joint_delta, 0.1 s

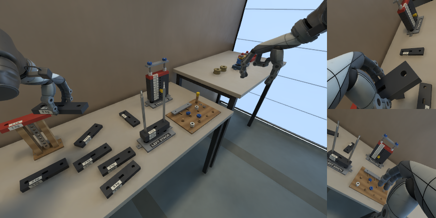R joints 109 107 -86 119 110 -64 11, 535 -421 372, 0 0 -100, 90 43 0, 61, tips 12 12 134, 26 90 136, 7 90 136, -11 43 71. L joints 70 72 -45 130 70 -91 61, 593 251 297, 0 10 -100, -99 14 2, 42, tips 14 -22 134, 26 -80 135, 7 -81 135, -11 -47 60. Torso joints 617. Base. Head -11 36. Camera 142 -17 571, 79 -15 -59, -19 -98 0

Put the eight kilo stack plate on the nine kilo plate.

R500502500501501501499501t500500501i500501500m500500500r500500500 L575402457471475399622485t503460486i497521495m499523492r500500500 B500500500
